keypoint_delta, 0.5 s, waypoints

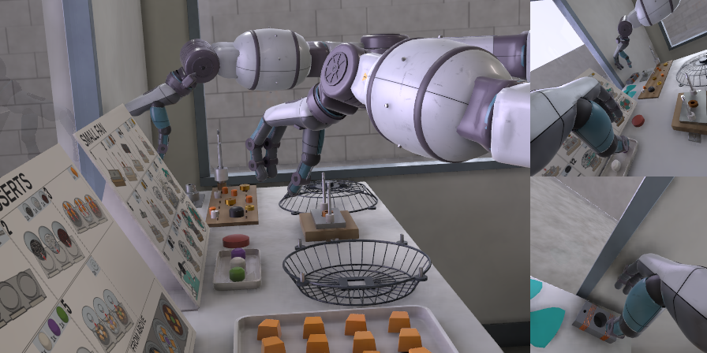R -302 258 1629, -15 99 2, -98 -15 9, 65, tips 21 15 153, 34 101 155, 9 100 154. L 15 239 1166, -24 94 25, 66 35 -67, 40, tips 22 -28 153, 30 -88 154, 6 -88 154. Base. Camera 386, -1 20 98, 100 5 0

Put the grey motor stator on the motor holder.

R500599500496499500505500499t500500500i500499500m500500500 L500500500497499503503502497t500500500i500501500m500501500 B500500500
